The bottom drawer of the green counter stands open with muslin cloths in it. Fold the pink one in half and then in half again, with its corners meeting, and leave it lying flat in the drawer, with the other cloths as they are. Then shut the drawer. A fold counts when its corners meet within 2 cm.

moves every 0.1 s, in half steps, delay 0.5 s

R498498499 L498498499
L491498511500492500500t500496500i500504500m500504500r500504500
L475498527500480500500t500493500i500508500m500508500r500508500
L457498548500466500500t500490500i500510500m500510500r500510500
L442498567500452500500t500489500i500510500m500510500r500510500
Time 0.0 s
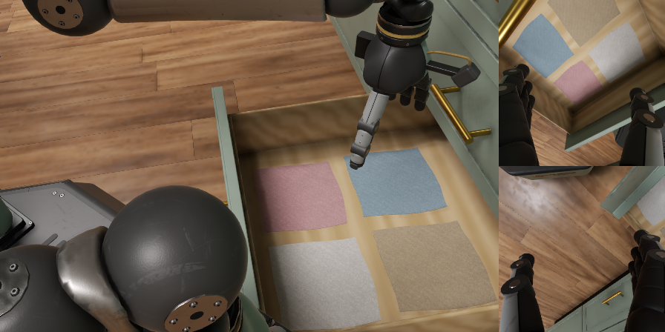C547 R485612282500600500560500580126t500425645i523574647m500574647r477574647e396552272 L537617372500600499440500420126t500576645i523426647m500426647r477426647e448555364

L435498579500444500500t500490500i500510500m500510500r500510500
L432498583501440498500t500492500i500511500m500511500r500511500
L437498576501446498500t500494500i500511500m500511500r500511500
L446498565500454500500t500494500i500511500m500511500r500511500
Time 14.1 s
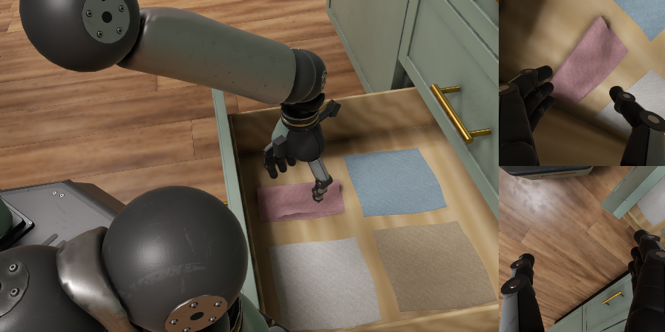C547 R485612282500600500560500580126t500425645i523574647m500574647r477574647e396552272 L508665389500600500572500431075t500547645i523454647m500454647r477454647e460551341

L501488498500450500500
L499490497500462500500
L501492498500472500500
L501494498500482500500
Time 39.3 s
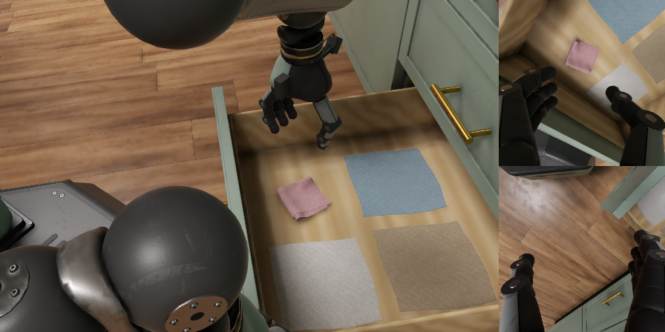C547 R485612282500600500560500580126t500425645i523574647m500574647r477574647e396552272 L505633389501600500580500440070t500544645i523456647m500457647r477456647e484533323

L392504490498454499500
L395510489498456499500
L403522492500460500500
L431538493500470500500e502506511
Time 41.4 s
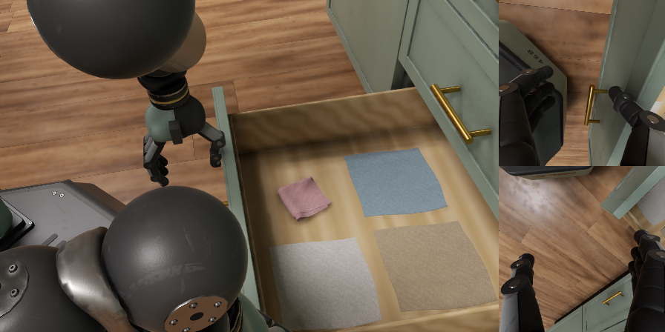C547 R485612282500600500560500580126t500425645i523574647m500574647r477574647e396552272 L461647385501600500599499514072t500545645i523455647m500455647r477455647e476534318

L587506513504500476500t500505499e496508507
L588508511504500476500t500505499e490510508
L586508510504500479500t500506499e488514511
L586506510504500479500e492514516
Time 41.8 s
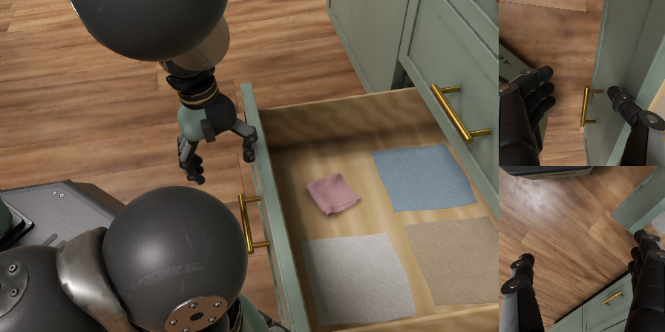C547 R485612282500600500560500580126t500425645i523574647m500574647r477574647e396552272 L478650387514599502598485514071t500544645i523455647m500455647r477455647e481533320

L584506509503502481500t500508500e490516520
L586502510501502487500e499512523
L589500510500500493500t500508500e515506524
L589498510t500508500
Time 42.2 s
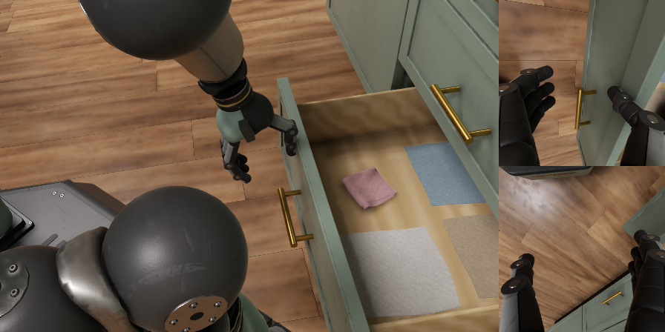C547 R485612282500600500560500580126t500425645i523574647m500574647r477574647e396552272 L497652390530595504594469513070t500543645i523455647m500455647r477455647e479536322

L586496510t500508500
L585494512t500508500
L585494512
L574496510502502501500
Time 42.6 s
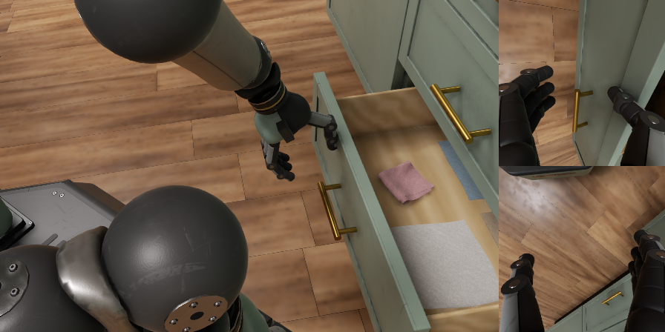C547 R485612282500600500560500580126t500425645i523574647m500574647r477574647e396552272 L515654393541591506590459513072t500545645i523455647m500455647r477455647e480538327

L565496511
L551496509
L543496507
L534496506
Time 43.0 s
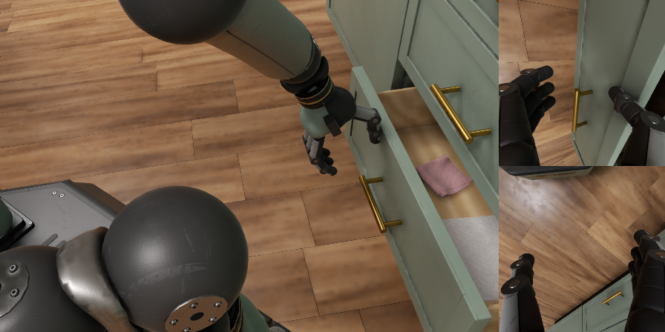C547 R485612282500600500560500580126t500425645i523574647m500574647r477574647e396552272 L534654395542591506590458513073t500546645i523455647m500455647r477455647e486538334

L527496506
L519498503t500498500
L518496502t500498500
L513498501t500501500
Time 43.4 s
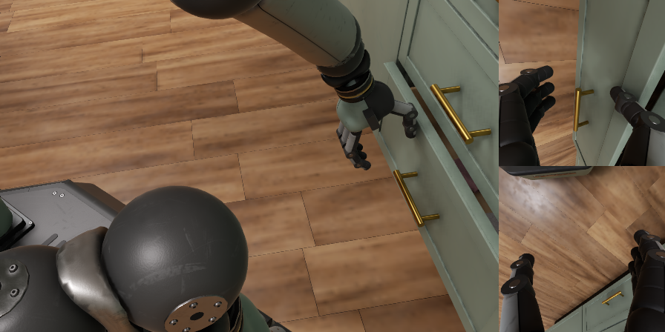C547 R485612282500600500560500580126t500425645i523574647m500574647r477574647e396552272 L548654397542591506590458512075t500548645i523455647m500455647r477455647e490538341

Lt500503500
Lt500506500
Lt500507501
L498498499t500509501
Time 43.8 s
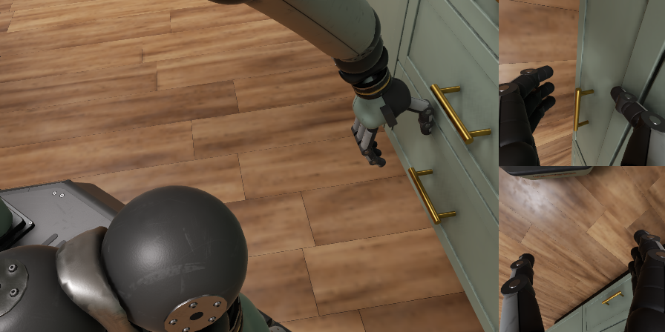C547 R485612282500600500560500580126t500425645i523574647m500574647r477574647e396552272 L553654398542591506590458513073t500546645i523455647m500455647r477455647e492537344

L476492496t500510501
L451484492t500510500
L422476488t500503500
L406470487t500498500
L406472487
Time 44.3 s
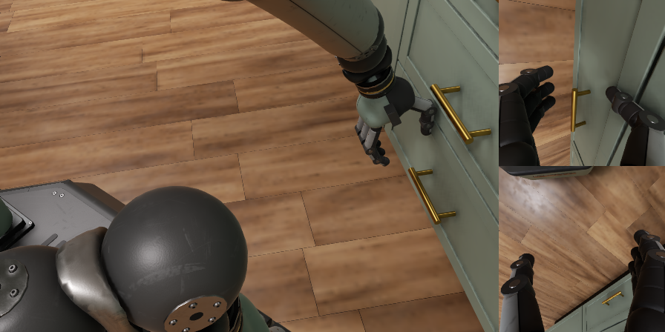C547 R485612282500600500560500580126t500425645i523574647m500574647r477574647e396552272 L554653398542590506590457513069t500542645i523455647m500455647r477455647e492537344

L419476488t500497500
L433482490498500499500
L445484493
L469490497
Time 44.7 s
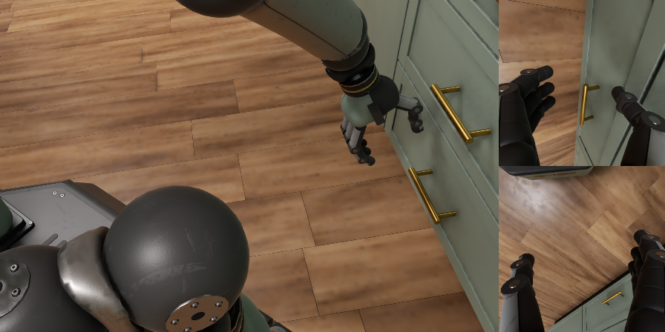C547 R485612282500600500560500580126t500425645i523574647m500574647r477574647e396552272 L544651397542591506590458512078t500551645i523455647m500455647r477455647e489537336

hold
L498500499
hold
hold
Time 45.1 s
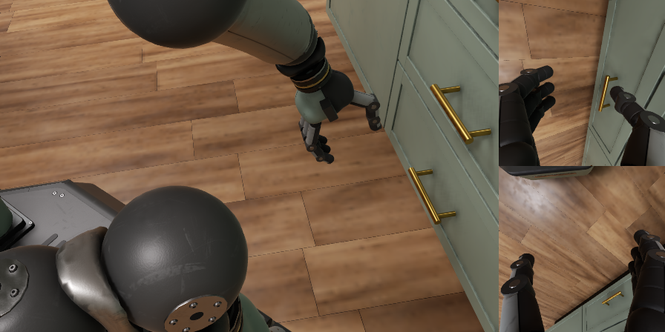C547 R485612282500600500560500580126t500425645i523574647m500574647r477574647e396552272 L525645394542591505590458512075t500548645i523455647m500455647r477455647e483535323

hold
hold
hold
hold
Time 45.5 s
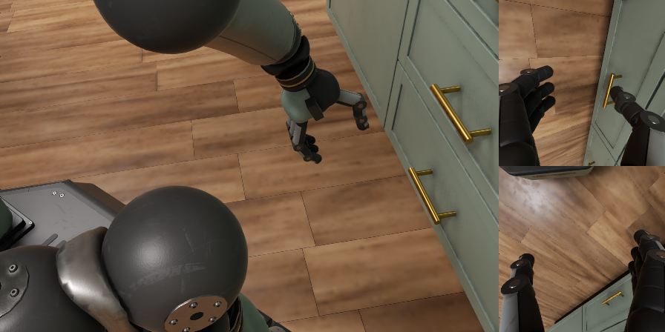C547 R485612282500600500560500580126t500425645i523574647m500574647r477574647e396552272 L522644394542591505590458512075t500548645i523455647m500455647r477455647e482535323

hold
hold
hold
hold
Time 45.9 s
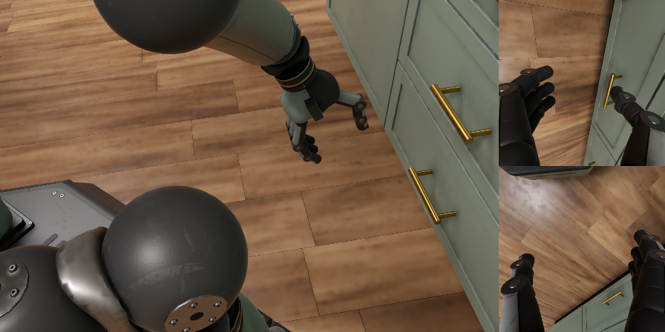C547 R485612282500600500560500580126t500425645i523574647m500574647r477574647e396552272 L522644394542591505590458512075t500548645i523455647m500455647r477455647e482535323

hold
hold
hold
hold
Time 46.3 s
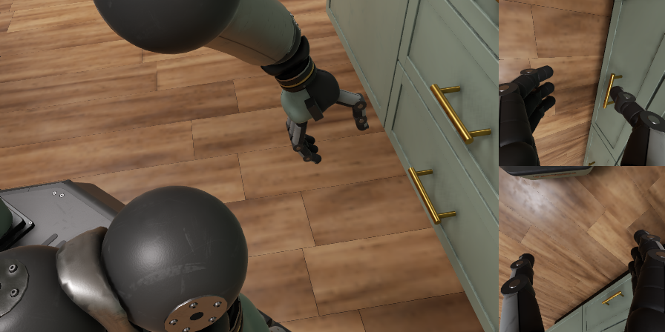C547 R485612282500600500560500580126t500425645i523574647m500574647r477574647e396552272 L522644394542591505590458512075t500548645i523455647m500455647r477455647e482535323

done
